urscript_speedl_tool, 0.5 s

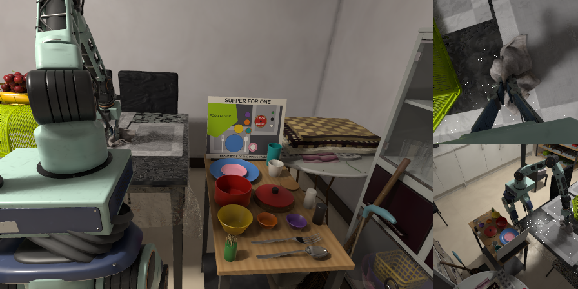R -452 466 1081, -3 94 35, 99 0 10, 7. Base. Camera 1248, 2 41 91, 100 -6 0

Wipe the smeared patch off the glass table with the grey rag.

speedl(in_tool([-0.129, 0.074, -0.135, 0.01, -0.24, 0.00]), a=5)
rq_move(247)
set_base([0.000, 0.000, 0.000])
